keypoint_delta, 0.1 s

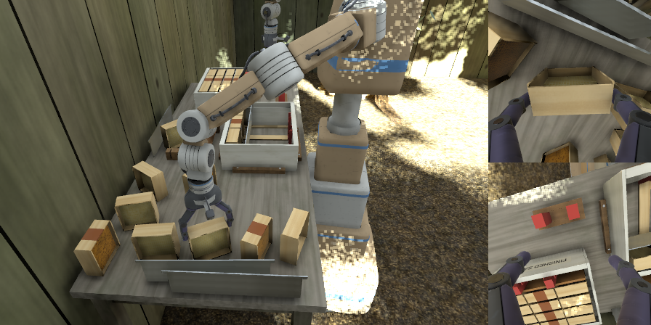R 102 492 1459, 0 100 0, -37 0 -93, 111, tips 0 -64 146, 0 64 146. L -123 628 576, 0 100 0, -93 0 -36, 104, tips 0 62 146, 0 -58 147. Base. Camera 728, -2 58 81, 100 4 0

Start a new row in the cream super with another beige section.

R500500500498500496501500504t500500500i500500500 L500498500515500507486500495t500482501i500522500 B500500500
